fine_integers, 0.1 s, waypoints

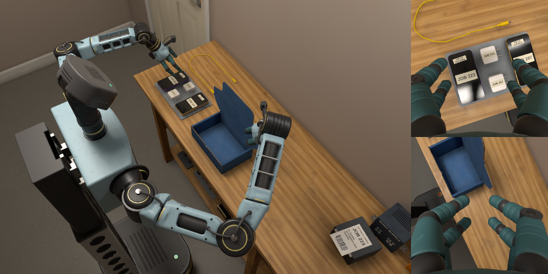R 505 -206 310, 19 43 -88, 91 -42 0, 26, tips 19 -21 131, 19 21 131, -19 21 131, -19 -21 131. L 503 409 148, 46 -18 -87, -29 -96 5, 88, tips 19 52 131, 19 -52 131, -19 -52 131, -19 52 131. Base. Camera 26 -693 1252, 28 50 -82, 85 -53 -3
50509,-20586,30967,-23674,-15201,-5930,2584,1857,-2111,13121,1857,2093,13120,-1857,2094,13120,-1857,-2089,13122,50322,40887,14817,29023,-4097,7455,8806,1857,5226,13103,1857,-5200,13141,-1857,-5198,13141,-1857,5196,13142,0,0,0

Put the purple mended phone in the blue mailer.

50531,-20655,30952,-23730,-15259,-5915,2611,1858,-2135,13127,1857,2158,13144,-1857,2159,13143,-1857,-2154,13145,51404,43956,9144,30493,-825,6519,8796,1857,5246,13100,1857,-5233,13136,-1857,-5233,13136,-1857,5232,13136,-3,11,1
